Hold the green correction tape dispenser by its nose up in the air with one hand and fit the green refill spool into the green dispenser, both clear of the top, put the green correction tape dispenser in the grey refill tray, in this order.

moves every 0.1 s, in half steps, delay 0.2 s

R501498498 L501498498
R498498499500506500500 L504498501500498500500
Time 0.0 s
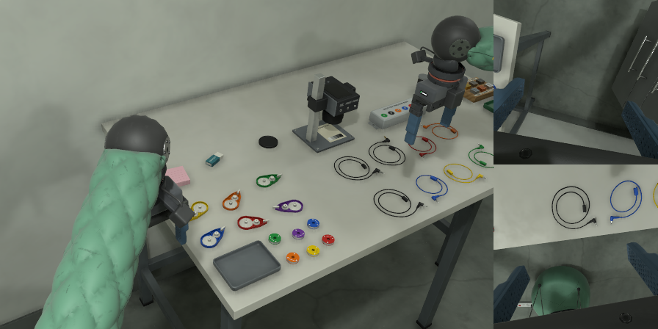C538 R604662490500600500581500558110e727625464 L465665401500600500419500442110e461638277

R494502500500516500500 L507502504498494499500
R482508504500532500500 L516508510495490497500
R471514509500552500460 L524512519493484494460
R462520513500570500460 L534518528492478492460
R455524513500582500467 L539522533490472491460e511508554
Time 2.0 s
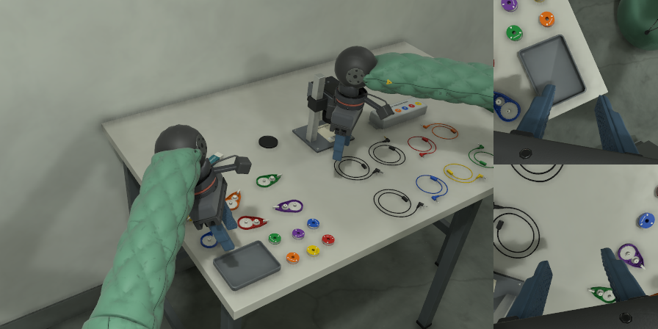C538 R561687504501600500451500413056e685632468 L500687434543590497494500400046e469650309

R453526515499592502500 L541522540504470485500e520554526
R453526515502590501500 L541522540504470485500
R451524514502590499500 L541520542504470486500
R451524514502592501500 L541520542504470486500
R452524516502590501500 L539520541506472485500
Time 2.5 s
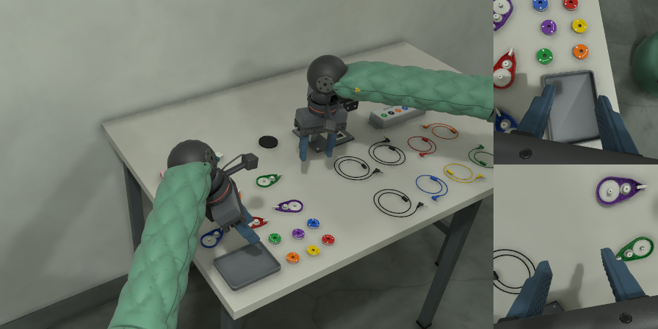C538 R547694509500600499402500481056e669635466 L511694446554584512522500403046e472660312

R455526515500590500500 L539522541508472486500
R453528515500590500500 L539524541507470487500
R457532514502584501500 L535528538507472489500
R462536511502572501500 L533532533507476489500
R473538509502556501500 L524534527506482491500e517534513
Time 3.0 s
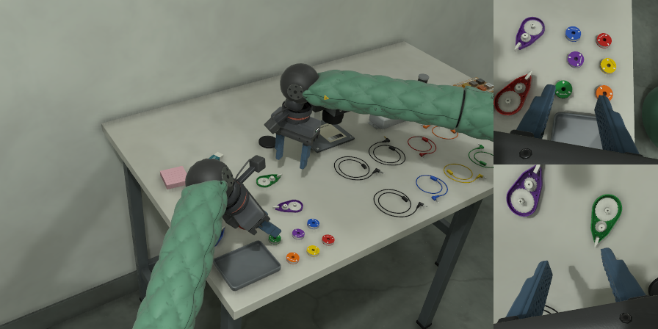C538 R534703513500600499421501561056e652640462 L521701457558575531548500412046e475669314

R480536505502538501500 L518536517503488495500
R491526502502522501500 L512526509502492499500
R498514499500510500500 L505514503
R502506501 L502504501
L502500499
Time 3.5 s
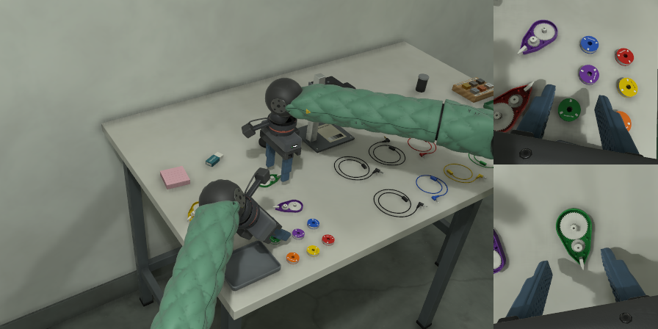C538 R528712515500600500449500586056e642645457 L526710463557571541558500419046e478676314

hold
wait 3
L502496499
L503494497
hold
R503496497
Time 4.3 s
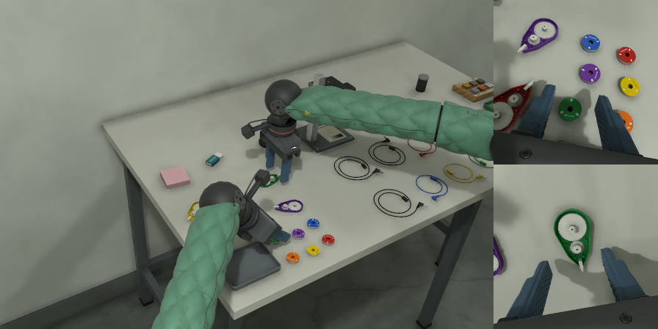C538 R527713515500600500451500587056e641645457 L526711463557571541559500419046e478677314

hold
R502496499500500500484 L504496501500500500492
R502500501 L502500501
R503506503 L500506500
R503512503501500502500 L500514500
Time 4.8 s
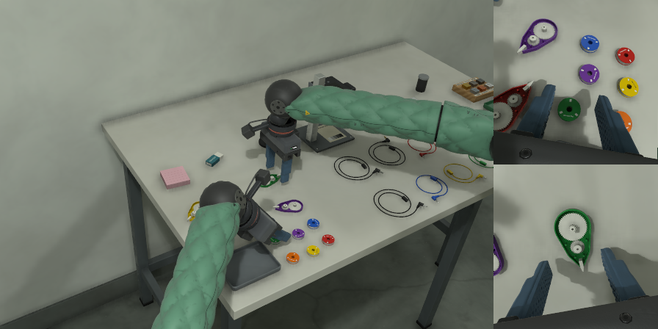C538 R527713515500600500451500587056e641645457 L526710463557571541559500419044e478677314

R501514502 L499516502
R503512503 L499514502
R502506501 L500508500
R502502499 L502502499
hold
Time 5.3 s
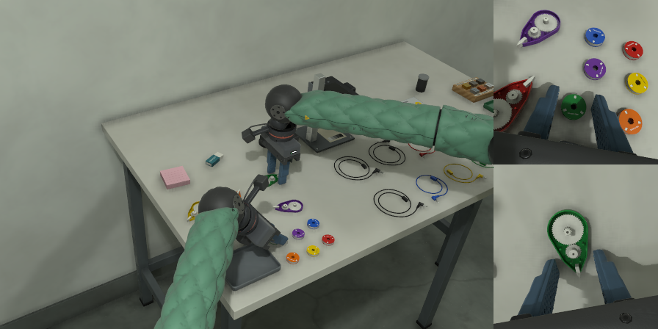C538 R528717517499600500451500587040e641647457 L525715463557571541559500419038e479679314

R502496499500500500475 L502496499501500498485
R502496499
hold
hold
hold
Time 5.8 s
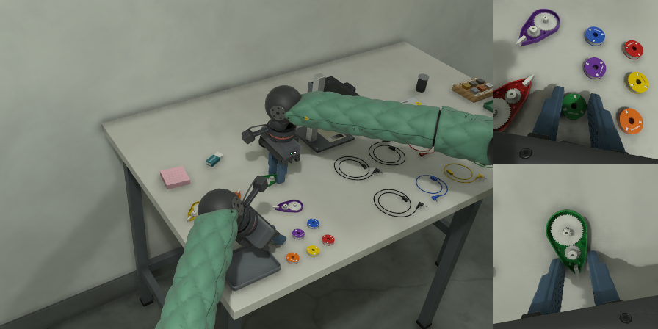C538 R528718516500600500451500587027e640648456 L525715463558570541559500419027e479680314

hold
hold
hold
R505494497
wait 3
R503490497 L502490499
R503482497 L502480499
R503470497 L501464498
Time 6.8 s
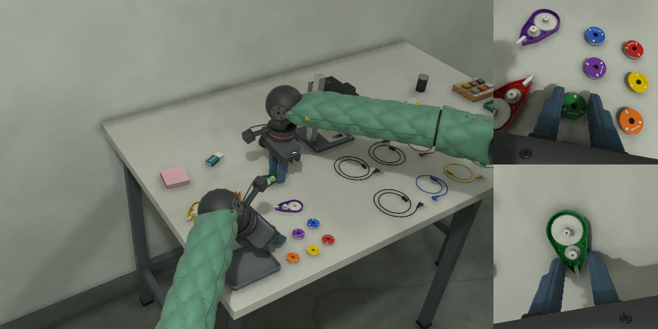C538 R528717516500600500451500587026e641648457 L525715463558570541559500419027e479680314

R502462492 L499452496
R496456474 L490442489499498502500e493476504
R490456452500498500500 L481442478e487474493
R485452430500496500500 L471438468e486478482
R481452416500496500500 L465440462501498498500e485482478
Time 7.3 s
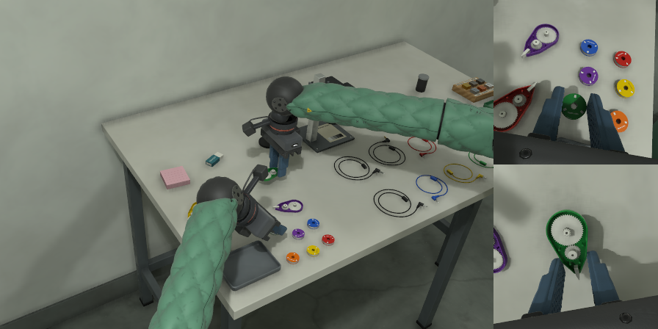C538 R527710514499600500451499587026e643644458 L524706462557571542559500419027e477675313

R480454410498496499500 L465444460
R479456408498496499500 L461446459500498500500
R480458410498496499500 L463454459500498500500
R480462410498496499500 L464466457
R482472411498496499500 L463480459500498500500
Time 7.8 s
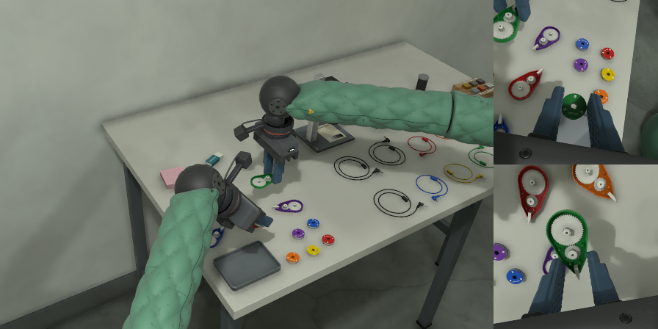C538 R522698492500600501447499585026e646639459 L514691452557570543561500420027e471668303

R480482410500494500500 L465488460
R480490410 L465494460498498499500
R480494410498496499500 L468496465e494498476
R482496412498496499500 L476496473500498500500
R482498417500496500500 L485496479
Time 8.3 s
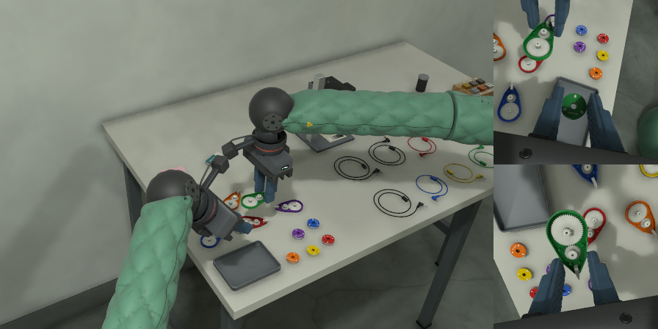C538 R516692467500600501444499583026e643636459 L504686441556570544562500422027e467666291

R487498430500496500500e469506486 L493498488
R489496446e472504487 L499498496
R493496463e474506489
R498498477 Le504508516
Re486512492
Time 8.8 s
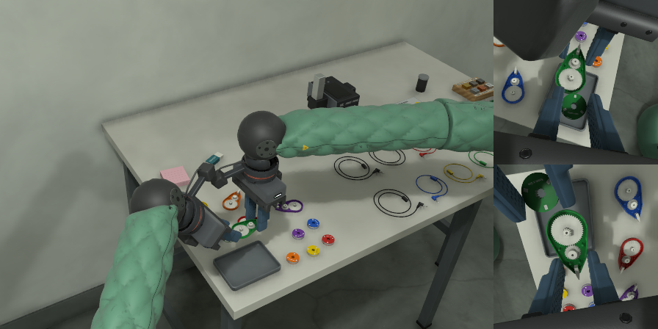C538 R511692447500600501441500581026e638636456 L499686436556570545563499422027e466665286

R503492497 Le505498512
R505502497500498500500e487514495
L502500499e503514513
Re486504492
Le505498512
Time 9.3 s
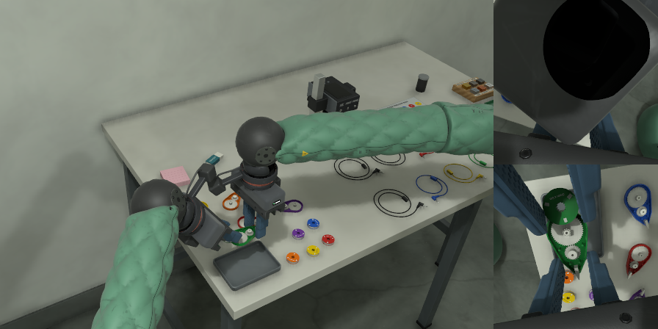C538 R510692443500600500441500581026e637636456 L499686436556570545563500422027e466666286

Re485514494
Le504518516
hold
hold
hold
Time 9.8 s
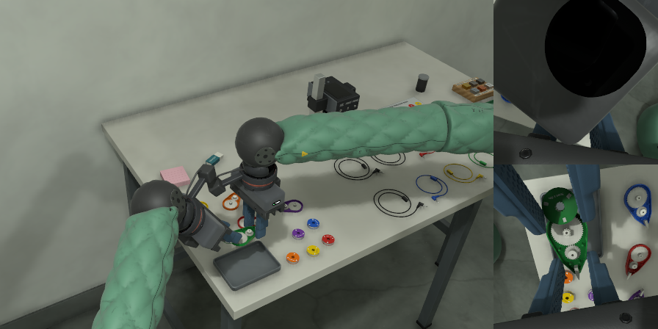C538 R510692444500600500441500580026e637635456 L499686436556570544563499422027e466666286

L502496501
R501496502
hold
hold
R502494499
